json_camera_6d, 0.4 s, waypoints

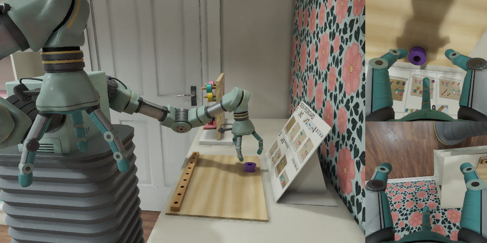R -173 65 473, 5 96 27, 71 -22 67, 142, tips 0 -82 147, 71 41 147, -71 41 147. L 267 133 1193, 18 96 23, -42 -14 90, 87, tips 0 52 147, 44 -25 147, -45 -26 146. Base. Camera 530, -5 -96 -26
{"right": {"position": [-0.173, 0.065, 0.473], "rotation": [-0.699, -0.158, 0.697, 0.713, -0.219, 0.666], "gripper": 0.142, "thumb": [0.000, -0.082, 0.147], "index": [0.071, 0.041, 0.147], "middle": [-0.071, 0.041, 0.147]}, "left": {"position": [0.267, 0.133, 1.193], "rotation": [-0.888, 0.256, -0.382, -0.424, -0.135, 0.896], "gripper": 0.087, "thumb": [0.000, 0.052, 0.147], "index": [0.044, -0.025, 0.147], "middle": [-0.045, -0.026, 0.146]}, "base": [0.000, 0.000, 0.000]}

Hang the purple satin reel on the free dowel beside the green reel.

{"right": {"position": [-0.173, 0.065, 0.473], "rotation": [-0.703, -0.157, 0.694, 0.709, -0.222, 0.669], "gripper": 0.142, "thumb": [0.000, -0.082, 0.147], "index": [0.071, 0.041, 0.147], "middle": [-0.071, 0.041, 0.147]}, "left": {"position": [0.280, 0.158, 1.170], "rotation": [-0.927, 0.142, -0.346, -0.371, -0.230, 0.900], "gripper": 0.087, "thumb": [0.000, 0.052, 0.147], "index": [0.045, -0.026, 0.147], "middle": [-0.045, -0.026, 0.146]}, "base": [0.000, 0.000, 0.000]}
